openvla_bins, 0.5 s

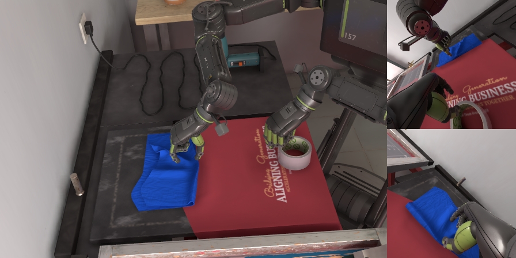R -18 81 1248, 6 74 67, -99 14 -7, 25, tips 15 19 124, 15 74 125, 6 43 75, -10 40 66, -21 39 60. L 237 38 1229, 8 74 66, 96 -24 15, 17, tips 15 -24 124, 15 -70 126, 6 -43 74, -10 -40 66, -22 -39 59. Camera 946, -8 -74 -66

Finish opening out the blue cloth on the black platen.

95 96 158 124 85 86 66 128 128 128 128 128 128 128 128 128 128 128 128 128 128 128 114 155 71 129 150 152 86 128 136 128 128 120 128 128 128 128 128 128 128 128 128 128
